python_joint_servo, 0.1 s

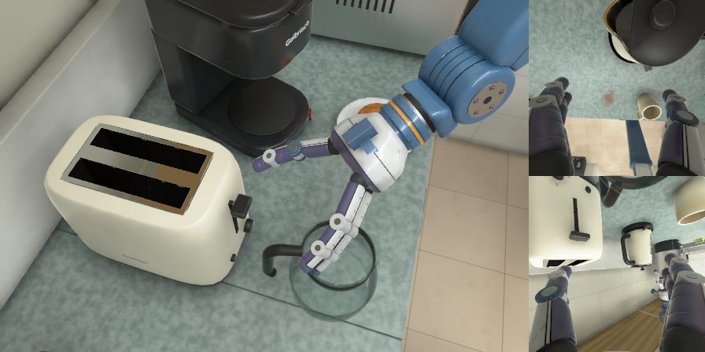R joints 144 43 129 -68 27 -95, 545 -188 228, 63 59 -50, -66 75 5, 126, tips 0 -75 146, 12 74 147, -12 74 147. L joints 130 0 67 0 -62 90, 660 225 254, 0 0 -100, 0 -100 0, 126, tips 0 75 145, 12 -74 147, -12 -74 147. Torso joints 835. Camera 482 49 667, 20 -52 -83, -95 -32 -3
right.servo_j([2.519, 0.753, 2.243, -1.182, 0.468, -1.659])
right.gripper.move(0.126)
right.move_thumb(0.000, -0.075, 0.146)
right.move_index(0.012, 0.074, 0.147)
right.move_middle(-0.012, 0.074, 0.147)
left.servo_j([2.261, 0.000, 1.164, -0.001, -1.079, 1.572])
left.gripper.move(0.126)
left.move_thumb(0.000, 0.075, 0.145)
left.move_index(0.012, -0.074, 0.147)
left.move_middle(-0.012, -0.074, 0.147)
torso.move(0.835)

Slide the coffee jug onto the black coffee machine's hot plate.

right.servo_j([2.468, 0.898, 2.197, -1.619, 0.494, -1.470])
